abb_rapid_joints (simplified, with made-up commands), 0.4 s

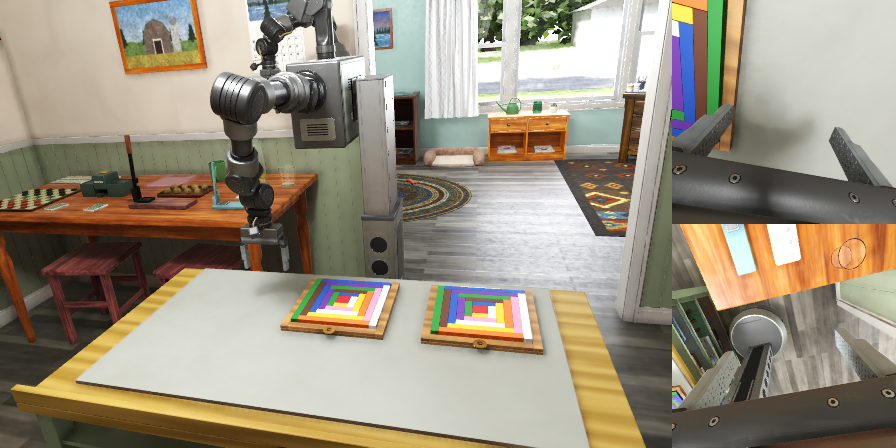R joints -24 139 38 123 -66 38 157, 414 -349 517, 0 0 -100, 0 -100 0, 110. L joints 11 100 -82 131 -21 -30 12, 127 507 136, 0 1 -100, 100 0 0, 110. Torso joints 860. Base. Camera -449 1636 711, 28 -89 -35, -96 -27 -8
T_ROB_R: MoveAbsJ [-23.6,139.0,37.8,122.6,-65.5,37.6,157.5], v10, fine, tool0;
T_ROB_R: g_MoveTo 110.0;
T_ROB_L: MoveAbsJ [10.6,99.8,-81.9,131.3,-21.3,-29.8,12.3], v10, fine, tool0;
T_ROB_L: g_MoveTo 109.5;
Set_torso [859.8];
Set_base [0.0,0.0,0.0];

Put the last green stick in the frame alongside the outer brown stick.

T_ROB_L: MoveAbsJ [10.9,99.6,-80.9,131.3,-22.9,-29.7,13.2], v20, fine, tool0;
Set_base [0.2,0.0,0.0];
